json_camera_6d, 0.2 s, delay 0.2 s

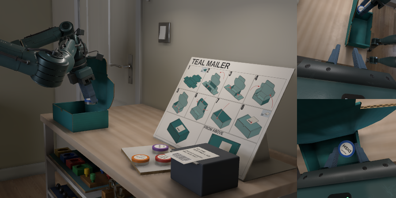R -211 -2 1339, 28 89 36, 53 17 -83, 46. L -293 -126 1554, 32 86 -39, -85 9 -52, 36. Base. Camera 1204, 1 -98 -18
{"right": {"position": [-0.211, -0.002, 1.339], "rotation": [0.799, -0.423, 0.427, 0.533, 0.168, -0.829], "gripper": 0.046}, "left": {"position": [-0.293, -0.126, 1.554], "rotation": [0.413, -0.501, -0.760, -0.851, 0.085, -0.519], "gripper": 0.036}, "base": [0.000, 0.000, 0.000]}

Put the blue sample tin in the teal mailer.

{"right": {"position": [-0.256, -0.008, 1.425], "rotation": [0.798, -0.426, 0.427, 0.534, 0.170, -0.828], "gripper": 0.043}, "left": {"position": [-0.293, -0.126, 1.554], "rotation": [0.413, -0.502, -0.760, -0.851, 0.085, -0.519], "gripper": 0.036}, "base": [0.000, 0.000, 0.000]}
